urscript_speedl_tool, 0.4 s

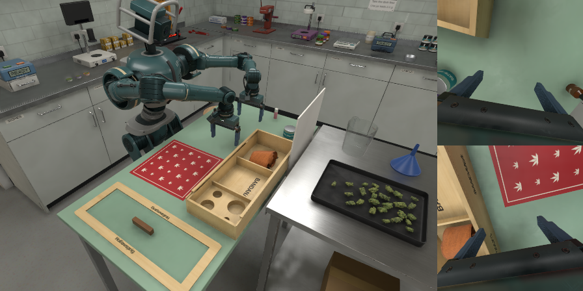R 29 661 953, -1 100 0, -84 -1 54, 110. L 161 664 1161, 0 100 0, -84 0 54, 110. Base. Camera 763, 0 59 81, 100 0 0

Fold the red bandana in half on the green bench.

speedl(in_tool([0.002, 0.001, 0.000, 0.00, 0.00, 0.00]), a=5) # right
rq_move(0) # right
speedl(in_tool([0.000, 0.000, 0.000, 0.00, 0.00, 0.00]), a=5) # left
rq_move(1) # left
set_base([-0.018, -0.039, 0.000])
